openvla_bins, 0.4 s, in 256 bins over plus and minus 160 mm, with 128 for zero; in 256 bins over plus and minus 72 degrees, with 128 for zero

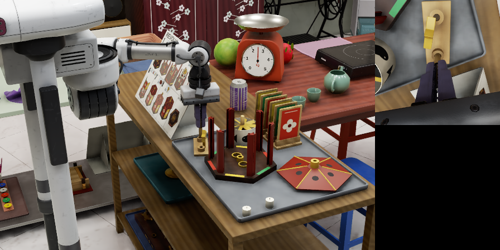R 40 -7 1879, 2 90 43, -98 11 -18, 4. Base. Camera 894, -2 -90 -44

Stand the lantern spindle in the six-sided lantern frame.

136 87 95 128 127 128 0 128 128 128
